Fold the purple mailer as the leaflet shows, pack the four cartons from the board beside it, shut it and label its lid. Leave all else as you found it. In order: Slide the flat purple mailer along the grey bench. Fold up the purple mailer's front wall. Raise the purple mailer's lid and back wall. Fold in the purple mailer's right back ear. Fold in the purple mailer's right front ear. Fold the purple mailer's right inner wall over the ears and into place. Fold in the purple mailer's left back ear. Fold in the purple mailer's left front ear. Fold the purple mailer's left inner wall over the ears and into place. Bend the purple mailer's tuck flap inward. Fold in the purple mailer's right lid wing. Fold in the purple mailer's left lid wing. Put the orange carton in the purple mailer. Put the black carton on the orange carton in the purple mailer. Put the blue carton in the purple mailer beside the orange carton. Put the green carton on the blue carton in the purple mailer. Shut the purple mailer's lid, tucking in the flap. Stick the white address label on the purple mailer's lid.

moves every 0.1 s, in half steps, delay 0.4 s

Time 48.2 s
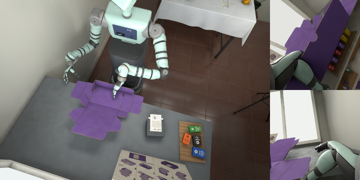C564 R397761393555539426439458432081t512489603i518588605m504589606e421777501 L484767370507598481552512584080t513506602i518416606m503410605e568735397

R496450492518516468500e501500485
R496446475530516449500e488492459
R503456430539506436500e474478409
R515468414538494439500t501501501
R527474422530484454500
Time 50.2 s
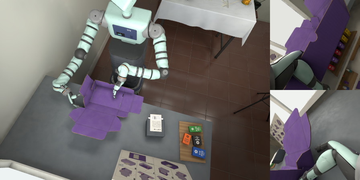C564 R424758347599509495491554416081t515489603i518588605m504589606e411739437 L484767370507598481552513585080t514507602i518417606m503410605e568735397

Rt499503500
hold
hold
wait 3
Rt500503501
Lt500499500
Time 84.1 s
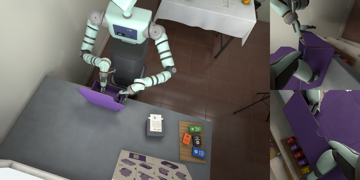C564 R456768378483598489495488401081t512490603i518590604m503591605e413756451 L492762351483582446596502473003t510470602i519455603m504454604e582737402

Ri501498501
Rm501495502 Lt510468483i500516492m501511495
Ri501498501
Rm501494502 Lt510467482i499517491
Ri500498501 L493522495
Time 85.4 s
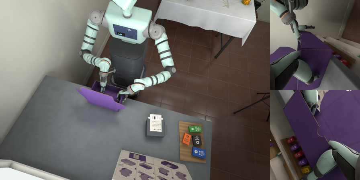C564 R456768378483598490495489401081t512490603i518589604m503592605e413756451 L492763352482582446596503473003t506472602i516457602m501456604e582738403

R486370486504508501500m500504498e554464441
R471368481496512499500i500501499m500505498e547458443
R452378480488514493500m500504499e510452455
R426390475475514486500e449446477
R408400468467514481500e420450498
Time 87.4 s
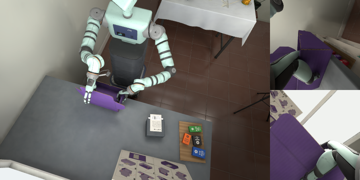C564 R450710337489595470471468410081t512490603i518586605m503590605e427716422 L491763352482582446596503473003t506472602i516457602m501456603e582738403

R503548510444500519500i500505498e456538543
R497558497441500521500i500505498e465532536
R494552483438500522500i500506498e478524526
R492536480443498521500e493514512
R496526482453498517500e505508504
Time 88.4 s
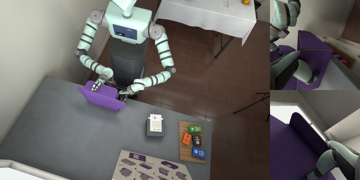C564 R453722348469517406494401484081t512490603i518592603m503590605e410742439 L491763352483582446596503473003t506472602i516457602m501456603e582738403

R389480569i500498501e416512558
R357494568503500499500e389508585
R367496548504500495500e399494582
R378504525515494478500e414480577
R380514506525488456500e423472576
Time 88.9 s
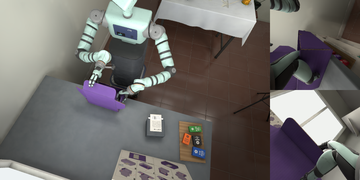C564 R452712357476561425482421441081t512490603i518591603m503590605e411740438 L491763352482582446596503473003t506472602i516457602m501456603e582738403

R399516490529484445500
R427516477530480443500
R457522460527480444500
R479532443526482448500
R475548429529482445500
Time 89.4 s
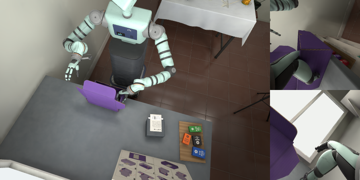C564 R417712368491572431473432432081t512490603i518589604m503590605e385738459 L491763352482582446596503473003t506472602i516457602m501456603e582738403

R462564420531482439500
R481578420527482444500
R517590427521486456500
R527570450514492473500
R517532478
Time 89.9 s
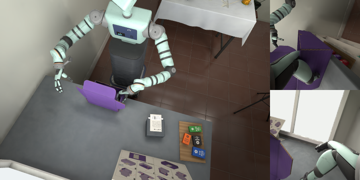C564 R405721355549577459461477411081t512490603i518589604m503590605e382731458 L491763352483582446596503473003t506472602i516457602m501456603e582738403

hold
hold
R501504498
hold
R499504497
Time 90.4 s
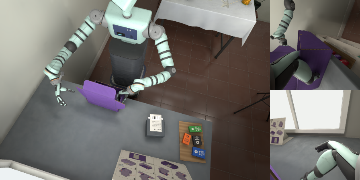C564 R408736343572564474466500406081t512490603i518589604m503590605e392731446 L491763352482582446596503473003t506472602i516457602m501456603e582738403

R498506495
hold
R500504496
hold
hold
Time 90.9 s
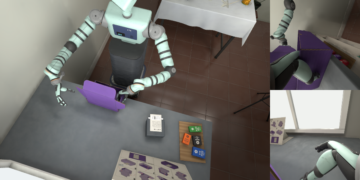C564 R408736343572565474466500406081t512490603i518589604m503590605e392731446 L491764352483582446596503473003t506472602i516457602m501456603e582738403

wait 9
R523500483t500509501i500497501m500495500 L497530497
R545500470t500510501i500491501m500490500 L497532497
R546500481t500509501i500489501m500488500
R539502504t500506500i500495500m500494500
R534506540i500496499m500495500
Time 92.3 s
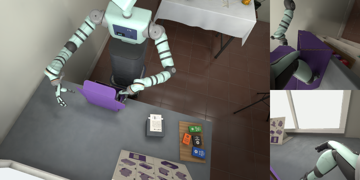C564 R408737343572565474466500406081t512490603i518589604m503590605e392731446 L491764352483582446596503473003t506472602i516457602m501456603e582738403

R533506566t500506500i500499500m500499500e476544553
R534506558t500511501i500493501m500496500
R530506533t500499500i500499500m500499500
R520506514t501494500
R510502502t501490500
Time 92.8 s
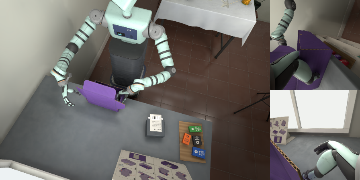C564 R419737344571565474466500406065t513501604i518579605m504579605e394734446 L491764352482582446596503473003t506472602i516457602m501456603e582738403

Rt502490500 L498530495
Rt502491499
Rt503492499
hold
R505498504500502500500t502501500i500495500m500496500
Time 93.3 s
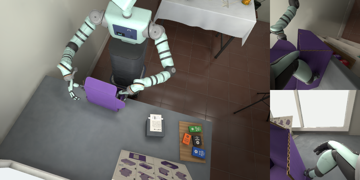C564 R425738353572565474466500406057t511506605i518576605m504576605e391740453 L491764352482582446596503473003t506472602i516457602m501455604e582739403

R518492522500508500500t502505500i500494500m500495500
R527488529500510500500t502505500i500494500m500495500
R534486513t502505500i500494500m500495500
R538488489t502505500i500495500m500495500
R537492475t502505500i500495500m500495500
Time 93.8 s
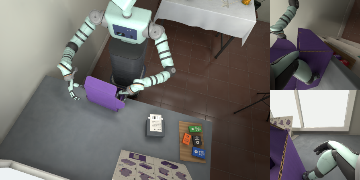C564 R425738353572565474466500406062t511501604i518576605m504576605e391740453 L491764352482582446596503472003t505472602i516458602m501455604e582739403

R533492474i500495500m500495500
R531496480t502504500i500495500m500495500
R528498487t503504501i500495500m500495500
R524498494t503499501i500495500m500495500
R518498496i500496500m500495500
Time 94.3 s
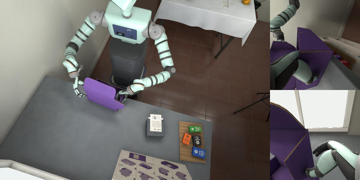C564 R434735355570565471462499408044t510511604i517567605m504568605e392741453 L491764352482582446596503472003t505472602i516457602m501455604e582739403

R511500498t502498500i500496500m500495500
R505502498i500496500m500495500
R500502494i500496500m500495500
R499502491t502503500i500499500m499500500
R499502491t503521496i500490497m500496498
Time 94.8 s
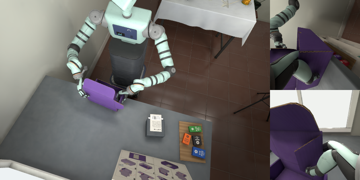C564 R440734353570565471462499408035t511512605i517560605m504561605e395740449 L491764352482582446596503472003t505472602i516458602m501455604e582739403

R499500491t504536490i499481493m500491496
R499500491t505542484i499476489m501488495
R498500493t503528488i499479490
R496500492t502518492i499479489m500490497
R495500492t501517493i497480491m500491498
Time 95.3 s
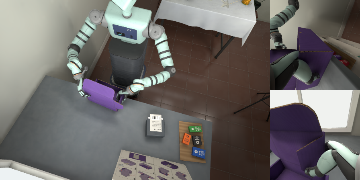C564 R441734352570565471462500408030t512513604i517556605m503556605e396740448 L491764352482582446596503472003t505472602i516458602m501455604e581739403

R496500492t502521490i497478489m500490497
R498500493t501520490i498482490m500493497
Rt501516493i499485493m500496498
R500500496m500496498
Rt501516493
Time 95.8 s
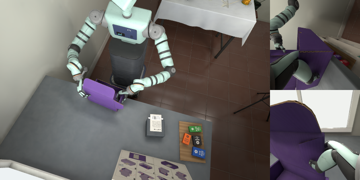C564 R440734350570565471462500408003t514531602i519546603m504547603e396740447 L491764352482582446596503472003t505472602i516458602m501455604e582739403

Rt501520492i502481491m501491497
Rt501521491i502480490m501490496 L501524498
R501498496500498500500t502523490i502479489 L500508504501498498500
R505496498500494500500i500480489 L500496513500494500500
R508496501500492500500t502528486i499479488m500490494 L500494522500492500500
R509496504499488502500t503531483i499477486m500488493 L503496527500490500500
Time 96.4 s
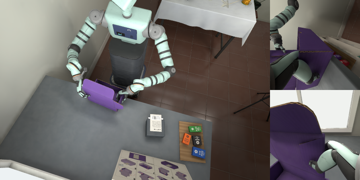C564 R440734350570565470462499408003t512531602i514545604m503546603e396739447 L491764352482582446596503472003t505472602i516457602m501455604e581739403

R509496505500488500500 L504498529499488502500
R509496505500490500500t503528486i499479488m502489494 L503498527499488502500
R506498502500494500500t501521491i499484491m500491495
R502500501m499491495 Lt509467482
L499498502t508473487i500512493m503508495
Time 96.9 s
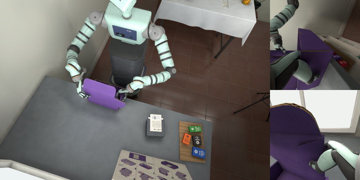C564 R441734349572565475468499405002t512530603i517544604m502545604e396738446 L491763355486582445598502478003t507472602i516457602m501455604e584739404

Ri499484492 Lt507473488i500512494
Lt507475489i500511494m503507496 B501501500
Lt507471486i498513493m501509495 B507507500
Lt507468483i497515491m501511494 B516516500
Ri500484491m502490494 Lt507466481i495516490 B526525500
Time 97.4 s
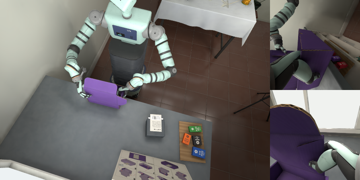C564 R442733349573565479472500404002t511529603i518543604m503545604e396738446 L492763358488582444599503484003t507472602i517457602m501455604e585740406

Rt503523491 Li497517490 B534532500
Rt503526488i500481489m501488493 Lt508464480i498521489m499515493 B540538500
Rt502523490i499483491m499489494 B543541500
Rt503526487i499482489m498488492 B544541500
Rt503530485i499480488m498487492 B542539500
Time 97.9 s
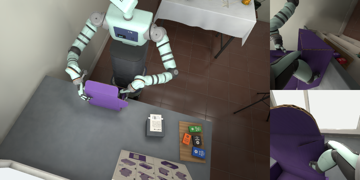C564 R445733343573565478472499404003t511529603i516543604m503545604e401738438 L495763351489582444599503484003t508471602i518456603m505455604e589740398

Rt504532482i498479487m497486491 B536535500
B529529500
B521520500
Rt505531483 B511510500
Rt503524489i499483491m500488492
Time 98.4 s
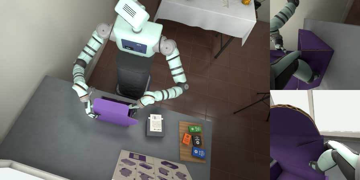C564 R461734313573565479472500404002t512529603i518543604m506544603e415738410 L510763322488582444599503484002t508472603i518457603m504456605e603740370

Rt503523490i499485492
Rt502521491m500489493
Ri499485492
hold
L502500501
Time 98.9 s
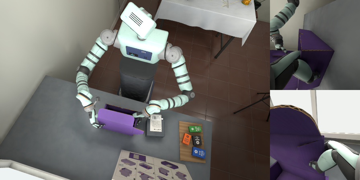C564 R467734302573565479472500404002t511529603i517543604m504544603e421738399 L517763310488582444599503484003t507472603i518457603m504456605e610740358

Rt503525489i498484491m500487492
Rt504529486i498481489m500486491
Rt503522490i498486492m500488492
Rt502520492i498487493m500489493 L501498503500500500500t508464480i498519488m500513492
R499498502t501510497i500494497m500494497 Lt503481493i499510495m500507497
